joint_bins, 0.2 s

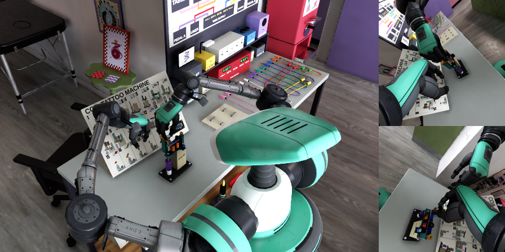R joints 91 48 -68 103 108 -73 -25, 465 -74 1111, 1 4 -100, 19 98 4, 3, tips 12 34 125, 18 59 126, 6 44 72, -10 41 64, -21 41 57. L joints 110 38 -87 89 122 -71 -34, 488 36 1141, 0 0 -100, -9 100 0, 12, tips 15 -28 124, 15 -66 126, 7 -43 74, -10 -41 66, -21 -39 59. Torso joints 274. Base. Camera -223 566 1950, 51 -56 -65, -74 -67 0

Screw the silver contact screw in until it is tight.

128 128 128 128 128 128 128 0 129 128 128 127 128 129 128 128 128 128 128 128 128 128 128 128 128 128 128 128 128 128 32 128 128 128 128 128 128 128 128 128 128 128 128 128 128 128 128 128 128 128
